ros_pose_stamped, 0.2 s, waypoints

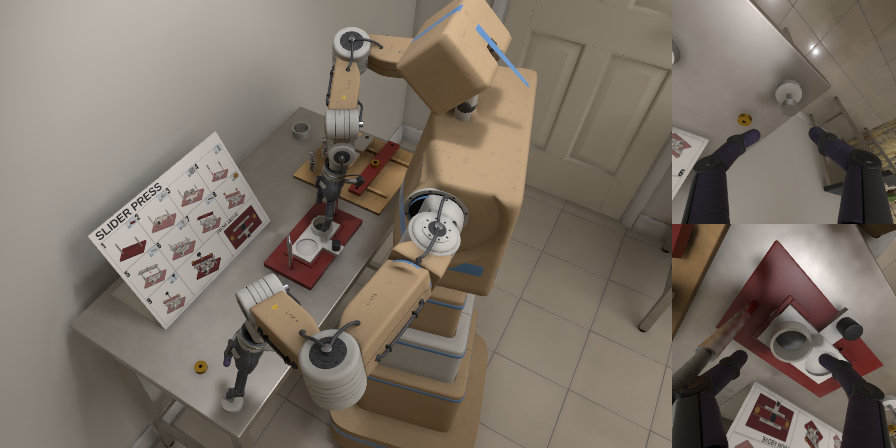R 329 -27 72, 20 8 -98, -44 90 -2, 83, tips 0 -51 146, 0 49 147. L 367 488 97, 37 20 -91, -49 87 0, 56, tips 0 37 146, 0 -36 147. Base. Camera 3 922 1200, 19 -62 -76, -96 -29 0
right_pose: {position: {x: 0.3290, y: -0.0266, z: 0.0723}, orientation: {x: -0.226, y: 0.968, z: 0.017, w: 0.107}}
right_gripper: {position: 0.0830}
right_thumb: {thumb_x: 0.0000, thumb_y: -0.0508, thumb_z: 0.1461}
right_index: {index_x: 0.0000, index_y: 0.0488, index_z: 0.1467}
left_pose: {position: {x: 0.3671, y: 0.4884, z: 0.0968}, orientation: {x: -0.247, y: 0.945, z: 0.053, w: 0.208}}
left_gripper: {position: 0.0561}
left_thumb: {thumb_x: 0.0000, thumb_y: 0.0370, thumb_z: 0.1462}
left_index: {index_x: 0.0000, index_y: -0.0357, index_z: 0.1469}
base: {forward: 0.0000, left: 0.0000, turn_left: 0.000}

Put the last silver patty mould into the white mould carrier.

right_pose: {position: {x: 0.3514, y: -0.0610, z: 0.0872}, orientation: {x: -0.159, y: 0.980, z: 0.003, w: 0.121}}
right_gripper: {position: 0.0888}
right_thumb: {thumb_x: 0.0000, thumb_y: -0.0532, thumb_z: 0.1460}
right_index: {index_x: 0.0000, index_y: 0.0525, index_z: 0.1465}
left_pose: {position: {x: 0.3672, y: 0.4884, z: 0.0968}, orientation: {x: -0.250, y: 0.945, z: 0.052, w: 0.205}}
left_gripper: {position: 0.0559}
left_thumb: {thumb_x: 0.0000, thumb_y: 0.0377, thumb_z: 0.1465}
left_index: {index_x: 0.0000, index_y: -0.0360, index_z: 0.1469}
base: {forward: 0.0005, left: -0.0006, turn_left: 0.000}
